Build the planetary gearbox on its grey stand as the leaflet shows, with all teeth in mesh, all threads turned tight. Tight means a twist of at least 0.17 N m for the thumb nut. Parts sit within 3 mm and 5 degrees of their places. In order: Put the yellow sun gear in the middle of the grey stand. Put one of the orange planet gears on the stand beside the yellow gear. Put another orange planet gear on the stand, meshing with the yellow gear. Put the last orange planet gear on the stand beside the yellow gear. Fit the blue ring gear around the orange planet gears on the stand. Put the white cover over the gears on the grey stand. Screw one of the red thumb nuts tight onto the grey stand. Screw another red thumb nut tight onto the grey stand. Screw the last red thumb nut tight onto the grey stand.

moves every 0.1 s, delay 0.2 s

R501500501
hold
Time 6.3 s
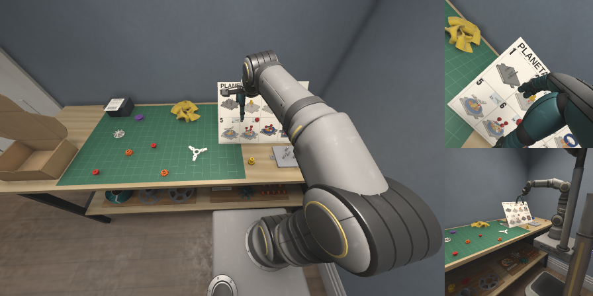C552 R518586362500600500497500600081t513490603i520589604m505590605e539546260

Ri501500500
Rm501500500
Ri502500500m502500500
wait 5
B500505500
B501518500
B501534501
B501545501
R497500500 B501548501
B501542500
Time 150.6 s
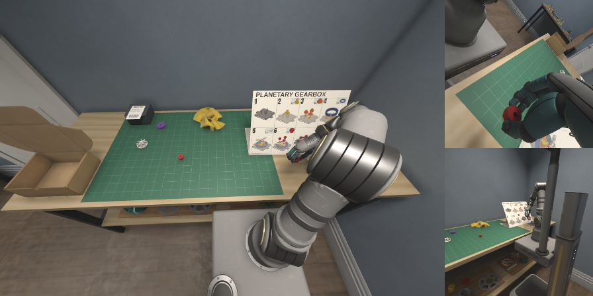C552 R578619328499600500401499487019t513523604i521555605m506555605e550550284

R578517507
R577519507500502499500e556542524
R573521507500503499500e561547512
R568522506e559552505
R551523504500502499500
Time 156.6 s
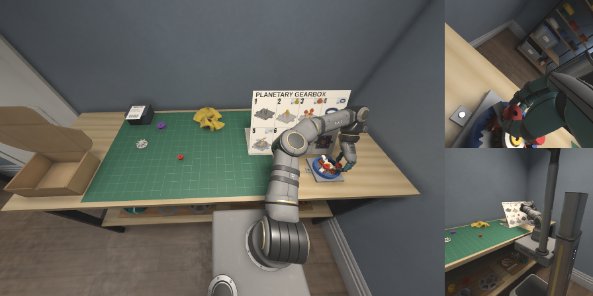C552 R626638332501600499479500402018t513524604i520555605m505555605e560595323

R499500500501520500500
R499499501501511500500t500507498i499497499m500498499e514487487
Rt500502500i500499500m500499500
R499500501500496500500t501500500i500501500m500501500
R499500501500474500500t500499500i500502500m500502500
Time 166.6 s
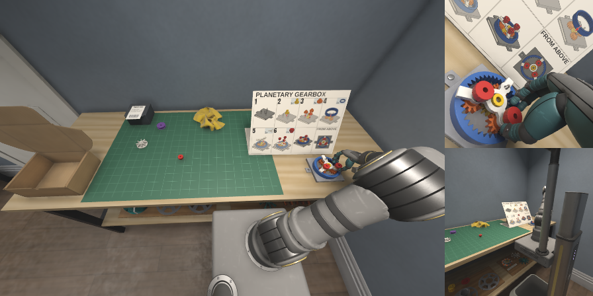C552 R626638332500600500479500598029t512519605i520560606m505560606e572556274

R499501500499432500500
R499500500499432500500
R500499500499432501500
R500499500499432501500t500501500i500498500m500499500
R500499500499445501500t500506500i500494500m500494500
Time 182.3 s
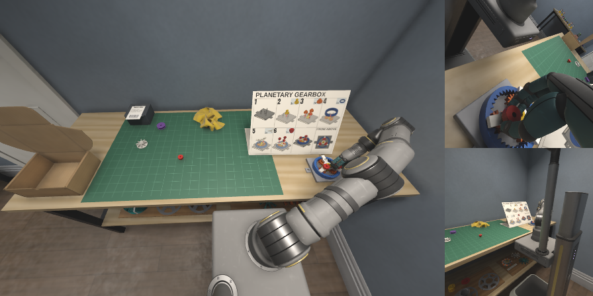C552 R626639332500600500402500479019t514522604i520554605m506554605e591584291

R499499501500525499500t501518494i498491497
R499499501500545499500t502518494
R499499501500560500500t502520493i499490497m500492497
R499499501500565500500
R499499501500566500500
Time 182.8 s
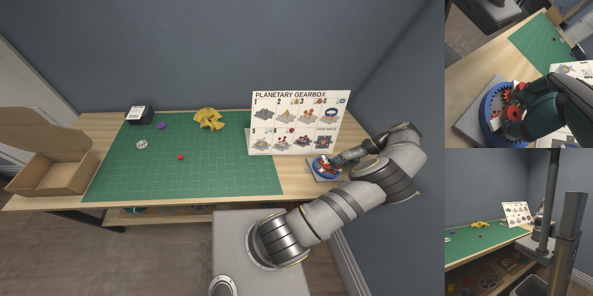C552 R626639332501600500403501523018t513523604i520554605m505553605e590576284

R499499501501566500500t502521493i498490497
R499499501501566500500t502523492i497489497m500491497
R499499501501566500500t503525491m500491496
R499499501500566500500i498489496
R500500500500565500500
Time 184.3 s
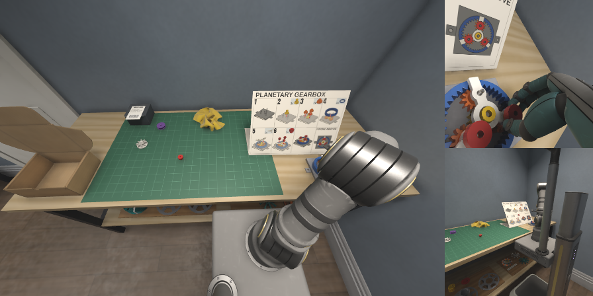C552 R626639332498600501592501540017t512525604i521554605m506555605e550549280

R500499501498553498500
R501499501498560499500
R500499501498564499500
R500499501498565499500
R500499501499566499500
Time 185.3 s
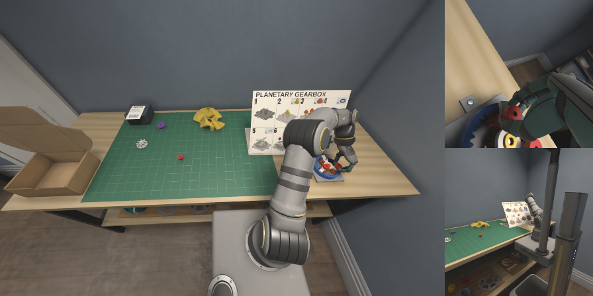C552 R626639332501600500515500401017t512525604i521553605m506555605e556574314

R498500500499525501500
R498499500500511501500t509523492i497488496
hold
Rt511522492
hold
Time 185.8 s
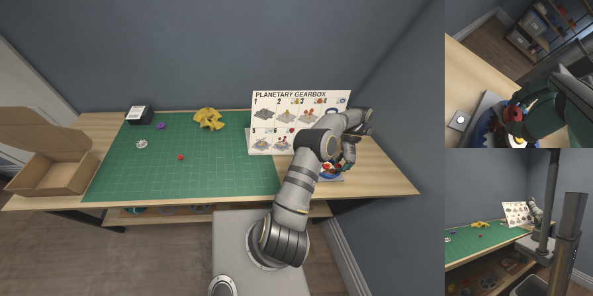C552 R626639332500600500477500403016t509525604i522552605m506555605e565581315

R499499500500503500500t512523491
R499499500500510500500
R499500500500514500500
R499500500500511500500
Rt512523491i496487495
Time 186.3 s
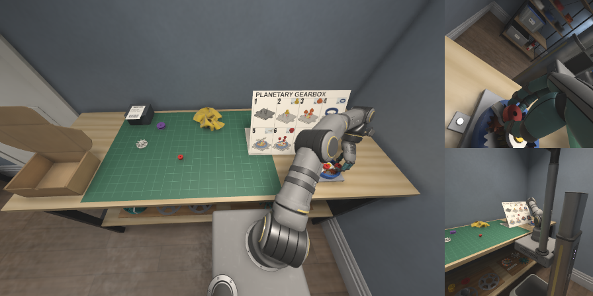C552 R626639332500600500468500405016t510525604i522553605m506555605e567583315

hold
hold
Rt508514496i497492497m499492497
Rt501502500i500499500m500499500
Rt500499500i500501500m500501500
Rt500499500i500501500m500502500
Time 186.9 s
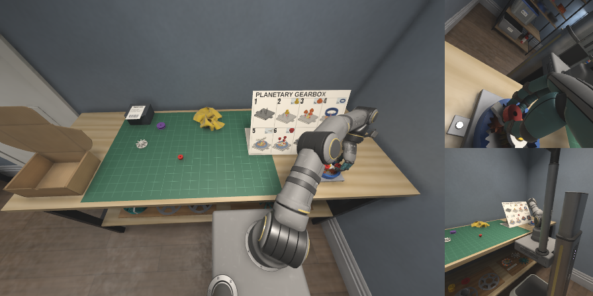C552 R626639332500600500464500407017t510524604i522553605m506555605e568584314

Rt501499500i500502500m500502500
Rt501498500i500502500m500503500
Rt502495500i499506500m500504500
Rt502496500m500503500
R500499500t502498500i498503500
R500497500500499500500
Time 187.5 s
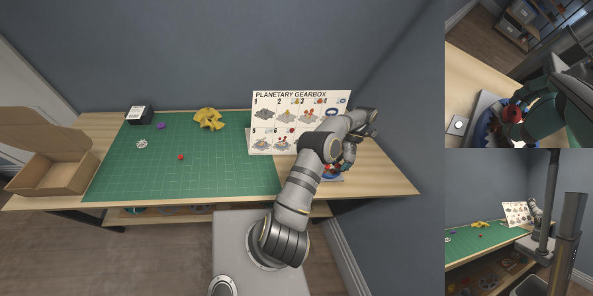C552 R626639332500600500464500407028t511519604i521560606m506560605e568583314

R499488500500498500500t501500500
R495478501500494500500t501498500i500501500m500502500
R479474503500481500500
R459477504500467500500
R441486506500457500500i500501500
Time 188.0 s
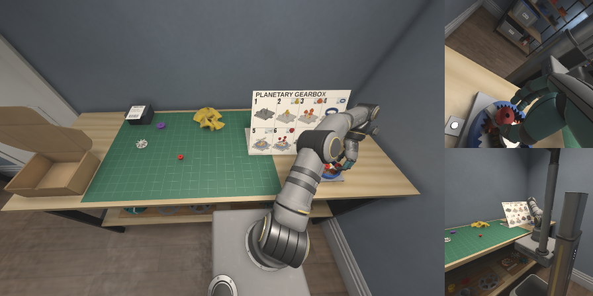C552 R624633332500600500472500404031t512517604i520561606m506562605e564579314

R433495505499453500500
R430501506499452500500
R429504506499452500500
R429504506499451501500
R429504506499451501500
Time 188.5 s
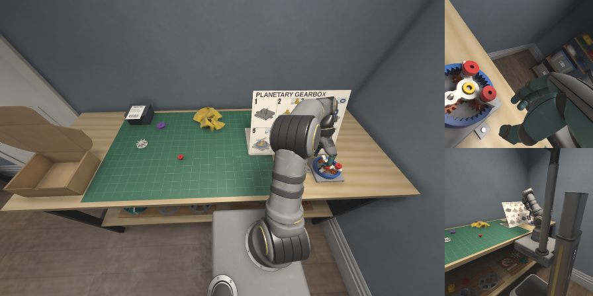C552 R596630335501600500540500408033t513517604i520562606m506562605e536558300

R429504507499451501500
R430504507500452501500
R430504507500452500500
R430504507500452500500
R430503507500452500500
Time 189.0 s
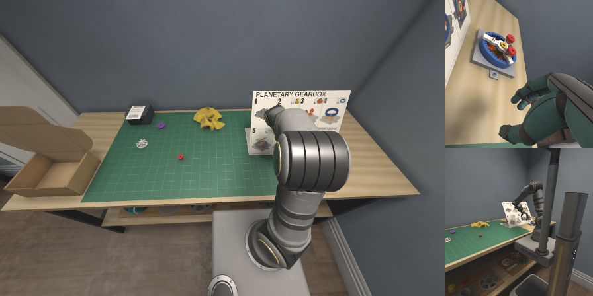C552 R565632338501600500592499460033t513517604i520562606m506562605e534548278

R430503507499452501500
R431503507499452501500
R430503507499452501500
R430503507500452501500
R430503507500452501500
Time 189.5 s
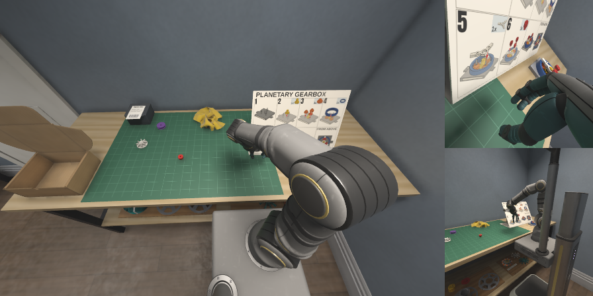C552 R534633341501600500594499533033t513517604i520562606m506562605e537546269

R431503506500452501500
R431503507500452501500
R431503507500452501500
R430504508500452501500
R431504508500451501500
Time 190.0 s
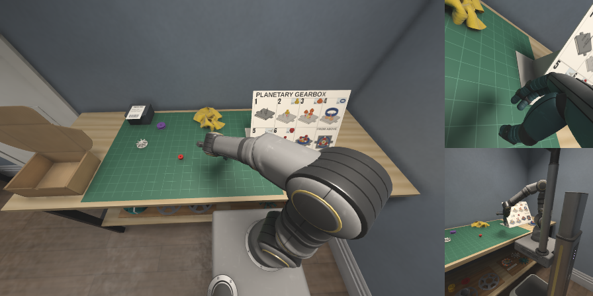C552 R502635344501600500547500588033t513517604i520562606m506562605e535546269

R431503508500451501500
R431503508500451501500
R432503508500452501500
R433505509500453501500
R438507509500456501500
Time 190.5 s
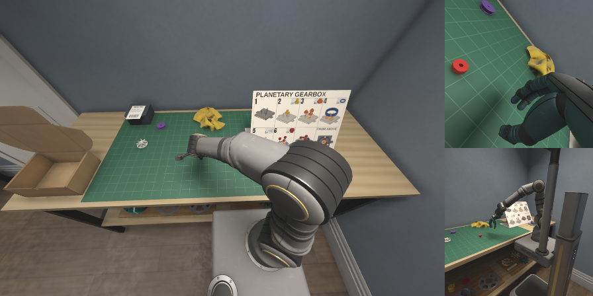C552 R471637347501600500474501597033t513517604i520562606m506562605e526548274

R452512509500464501500
R469515507500473502500
R485512505500484502500
hold
hold
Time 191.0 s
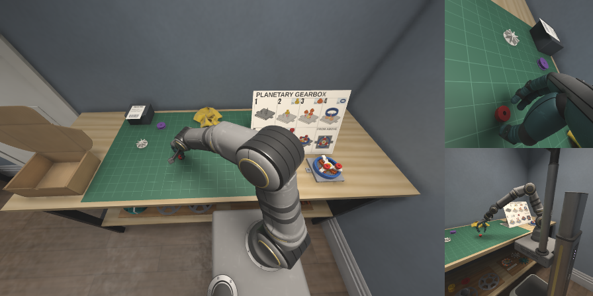C552 R451641349501600500430501571033t513517604i520562606m506562605e520553287

hold
hold
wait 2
R502499501
hold
hold
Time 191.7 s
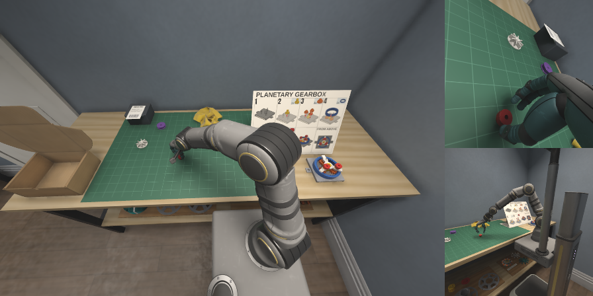C552 R451642350500600500429500570033t513517604i520562606m506562605e521554288

hold
R500508504
R498516508
R498521508
R499520505t500503500i500496500m500497500
R500513502t500505500i500494500m500495500
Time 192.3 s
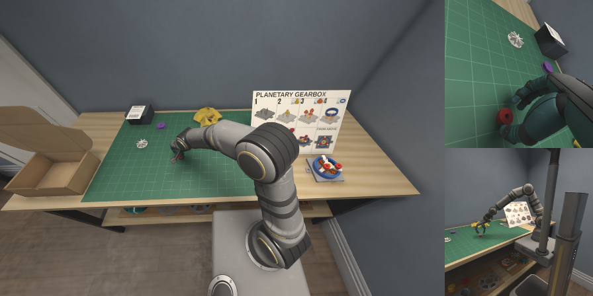C552 R451645351500600500429500570033t513517604i520562606m506562605e519555291

Ri500494500m500495500
Rt500504500i500494500m500495500
Rt500503500i500494500m500495500
Rt500501500i500494500m500495500
Rt501500500i500498499m500499500
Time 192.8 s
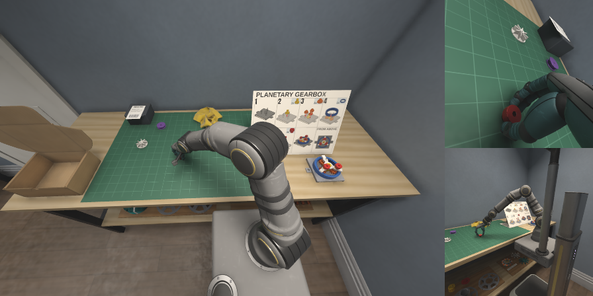C552 R450650352500600500429500570022t513521604i520555606m506556605e517557292

Rt500505499i499497499m499499499
Rt501511498i499496499m499498499
Rt501510498i499496499m500497499
R503494501500497500500t501509498i499494499m500496499
R507485502499492500500i499494498
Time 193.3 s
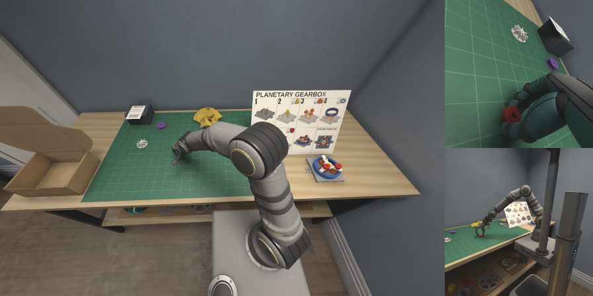C552 R450650352500600500429500570019t513522604i520553606m505554605e517557292

R517476505499485500500
R530473508500478500500e546495513
R541472511500472500500e550497511
R552472513500466500500e553502511
R561471515499461501500e554508512
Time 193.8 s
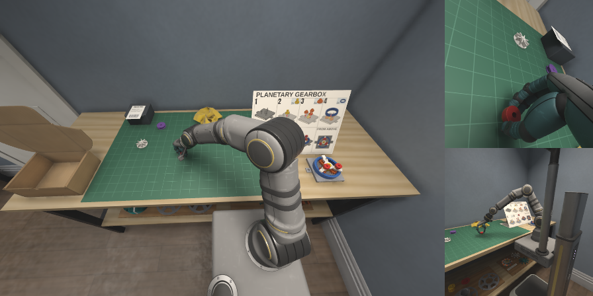C552 R457642354501600500417501555019t513522604i520553606m505554605e532555296

R567471516499458501500
R567472516499459501500
R557477514500465501500
R545483511499472500500
R528490507499483500500
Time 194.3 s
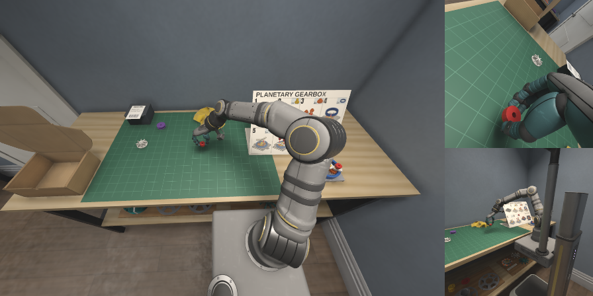C552 R483630360501600500400501500019t513522604i520553606m505554605e551559301

R514496503
R505499501
hold
hold
hold
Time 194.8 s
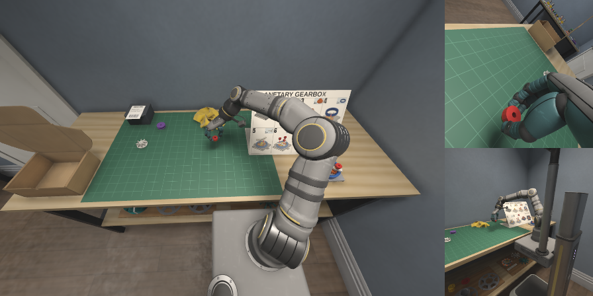C552 R493627362500600500402500480019t513522604i520553606m505554605e554562303

hold
R500500500
R499500499500499500500
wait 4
B498496500
B495487500
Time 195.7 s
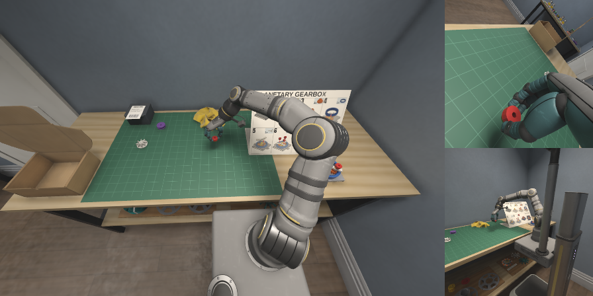C552 R492627362500600500402500480019t513522604i520553606m505554605e554562303

B491476500
B487467500
B484459500
B481451500
R501499500 B478445500
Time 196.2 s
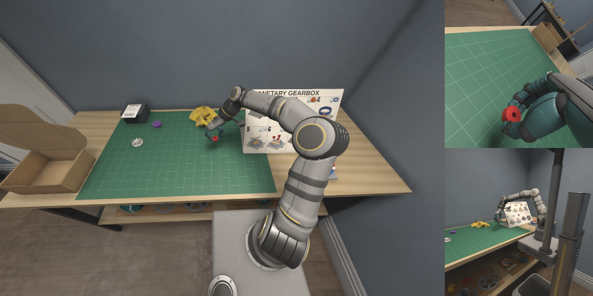C552 R493627362500600500402500480019t513522604i520553606m505554605e557562302

Rt500509498 B476441500
B475438500
B475436500
B476437500
B476439500
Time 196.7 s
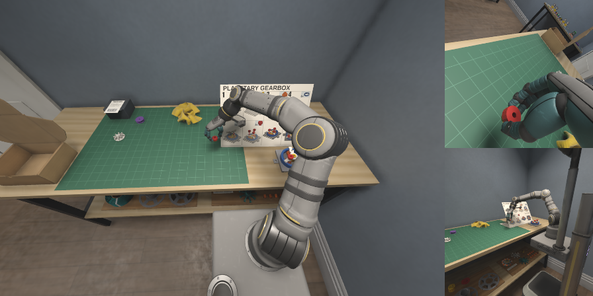C552 R492627362500600500402500480019t512522604i520553606m505554605e558562302

B477443500
B479448500
B483454500
B486462500
B489472500
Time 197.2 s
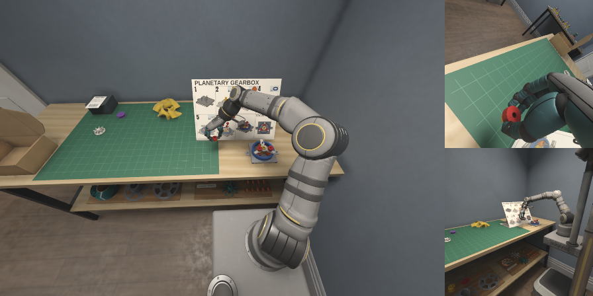C552 R492627362500600500402500480019t512522604i520553606m505554605e556562303

B492482500
B496491500
hold
hold
hold
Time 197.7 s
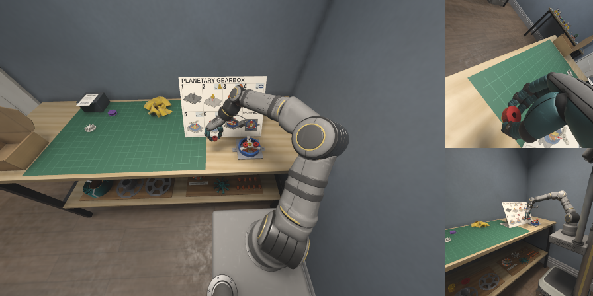C552 R492627362500600500402500480019t512522604i520553606m505554605e553562304

hold
R513501504500496500500
R526502508500490500500
R543503513500484500500
R554504516500481500500
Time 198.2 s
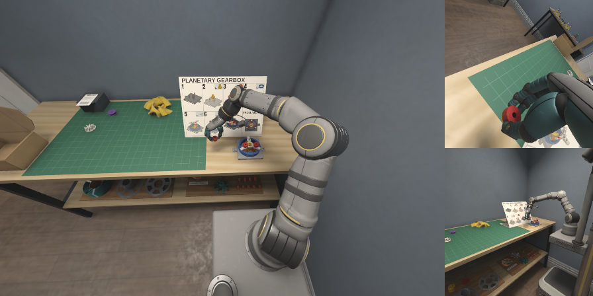C552 R494627362500600500403500477019t512522604i520553606m505554605e555563305

R560505517500479500500
R562506518500478500500
R560508517500477500500
R557510516500479500500
R544514513500482499500
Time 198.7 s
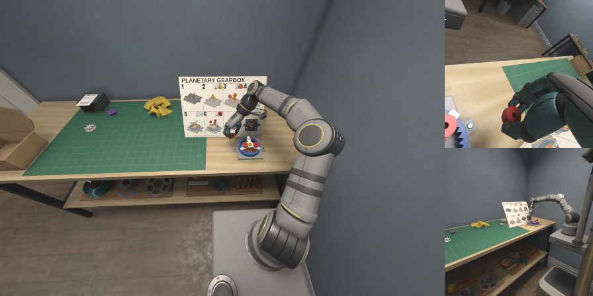C552 R518629369500600500414500449019t512522604i520553606m505554605e561573312

R530516509500487499500
R515513504500492499500
hold
hold
hold
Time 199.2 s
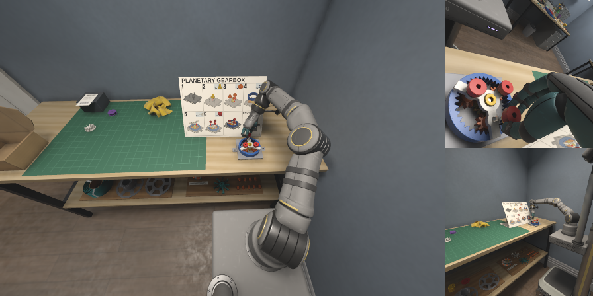C552 R533635373500600500427500432019t512522604i520553606m505554605e561581317

R502501498
R504502497501500499500
R504504497
R502504498
R501505499
R500505500
